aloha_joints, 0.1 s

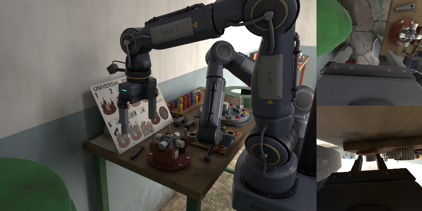R joints -33 71 16 109 -53 94 9, 284 -105 877, 1 -88 -47, 100 1 0, 40. L joints -2 4 -12 97 -19 76 -5, 388 348 1097, 0 0 -100, 1 -100 0, 110. Torso joints 532. Base. Camera -25 840 1375, 54 -77 -34, -82 -58 1
[-0.033, 0.078, -0.215, 1.697, -0.338, 1.319, -0.095, 1.00, -0.572, 1.248, 0.283, 1.900, -0.923, 1.645, 0.152, 0.36, 0.532, 0.000, 0.000, 0.000]

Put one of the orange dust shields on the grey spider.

[-0.033, 0.078, -0.215, 1.697, -0.338, 1.319, -0.095, 1.00, -0.568, 1.211, 0.298, 1.910, -0.909, 1.658, 0.127, 0.00, 0.532, 0.000, 0.000, 0.000]
